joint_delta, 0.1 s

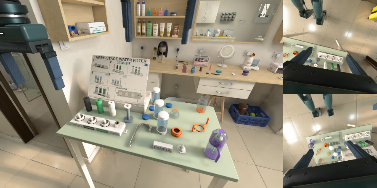R joints 149 -14 -128 43 -17 106 -133, 411 63 513, 0 0 -100, 0 100 0, 110. L joints 0 126 28 109 134 -100 33, 323 329 417, 0 0 -100, 0 100 0, 110. Torso joints 416. Base. Head 14 31. Camera 117 22 547, 83 20 -52, 24 -97 0

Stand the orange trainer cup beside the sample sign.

R489492497480498507496500 L490503500493497503494500 B520500521
